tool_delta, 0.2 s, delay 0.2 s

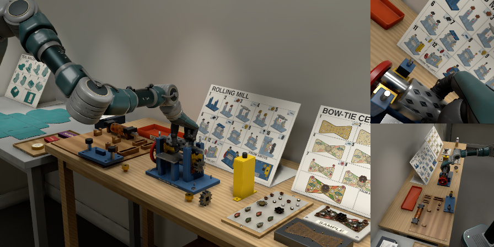R -12 544 1484, -5 100 -7, 71 8 70, 24, tips 15 26 124, 23 65 125, 6 65 125, -10 44 56, -22 42 50. Base. Camera 648, 0 29 96, 100 0 0

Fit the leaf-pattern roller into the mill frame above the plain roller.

R501501505499501500485t500520494i499489497m500490495r500500500l500500500 B500500500
